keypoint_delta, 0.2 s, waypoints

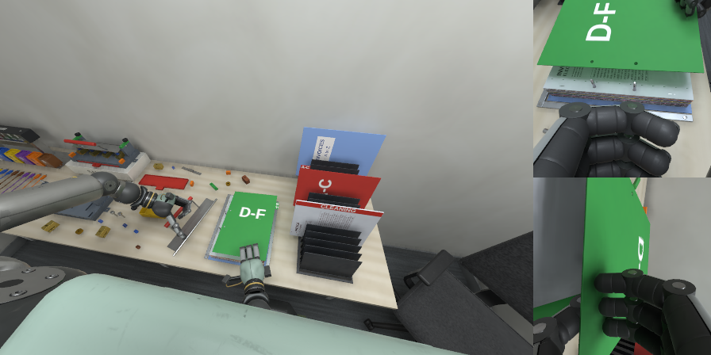R -61 679 231, -16 38 91, -14 -92 36, 0, tips 0 -23 145, 23 -12 128, 0 -12 128, -23 -12 129. L -292 644 348, 77 64 1, -10 13 -99, 55, tips 0 94 133, 23 22 98, 0 22 98, -23 22 98. Base. Head 10 50. Camera 797, 0 77 64, 100 0 0

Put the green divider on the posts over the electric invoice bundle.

R494503501501499500501499500t500531485i500493495m500493496r500492495 L500500500500501496501499504t500500500i500500501m500500500r500500500
